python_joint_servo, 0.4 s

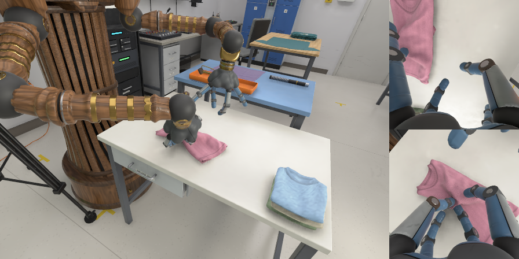R joints 35 79 -93 83 -62 77 -124, 667 -31 750, -36 52 -77, 88 -9 -47, 1, tips 0 -11 178, 45 0 179, 0 9 178, -48 0 179. L joints 42 88 -89 98 93 -88 20, 703 169 805, -4 -9 -99, -82 57 -2, 46, tips 0 33 179, 146 0 158, 0 -33 179, -146 0 158. Torso joints 120. Base. Camera 1063 -553 1231, -45 69 -57, 81 58 6
right.servo_j([0.617, 1.382, -1.627, 1.457, -1.076, 1.351, -2.162])
right.gripper.move(0.001)
right.move_thumb(0.000, -0.011, 0.178)
right.move_index(0.045, 0.000, 0.179)
right.move_middle(0.000, 0.009, 0.178)
right.move_ring(-0.048, 0.000, 0.179)
left.servo_j([0.738, 1.539, -1.555, 1.703, 1.621, -1.532, 0.357])
left.gripper.move(0.046)
left.move_thumb(0.000, 0.033, 0.179)
left.move_index(0.146, 0.000, 0.158)
left.move_middle(0.000, -0.033, 0.179)
left.move_ring(-0.146, 0.000, 0.158)
torso.move(0.120)
base.move(0.000, 0.000, 0.000)

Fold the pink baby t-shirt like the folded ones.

right.servo_j([0.646, 1.297, -1.587, 1.392, -0.983, 1.370, -2.204])
right.gripper.move(0.000)
right.move_thumb(0.000, 0.014, 0.161)
right.move_index(0.046, 0.000, 0.179)
right.move_middle(0.000, -0.024, 0.151)
left.servo_j([0.699, 1.526, -1.562, 1.707, 1.619, -1.525, 0.399])
left.move_middle(0.000, -0.032, 0.179)
torso.move(0.118)
